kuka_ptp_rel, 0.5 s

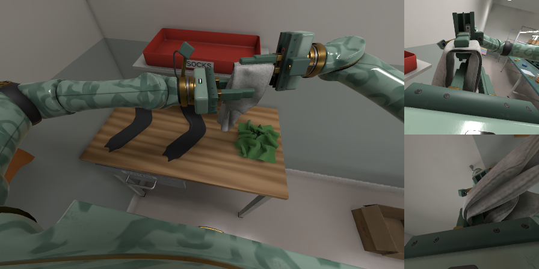R joints 77 39 -72 92 -37 65 9, 447 -15 1248, -27 96 -2, -27 -10 -96, 5. L joints 74 46 -83 122 117 -1 138, 424 -28 1205, 25 -97 1, -97 -25 2, 25. Torso joints 405. Base. Head 11 54. Camera 116 14 1432, 57 12 -81, 20 -98 0

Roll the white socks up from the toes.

R: GRIP(5.6)
L: PTP_REL {A1 0.06, A2 -0.02, A3 -0.06, A4 0.00, A5 0.00, A6 0.04, A7 0.00}
